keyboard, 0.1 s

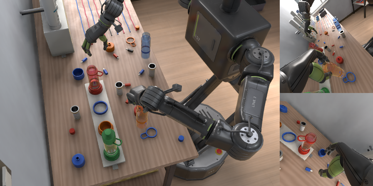R -195 954 932, 0 100 0, -92 0 -40, 60, tips 15 9 124, 24 84 125, 6 85 125, -10 40 66, -21 39 59. L 13 925 606, 0 100 0, 43 0 -90, 30, tips 15 -25 124, 24 -70 125, 6 -70 125, -10 -41 57, -21 -40 52. Base. Camera 1120, 0 81 58, 100 0 0

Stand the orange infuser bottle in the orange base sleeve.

R> d7 f8 w19 e1 L> a20 r2 s1 x15
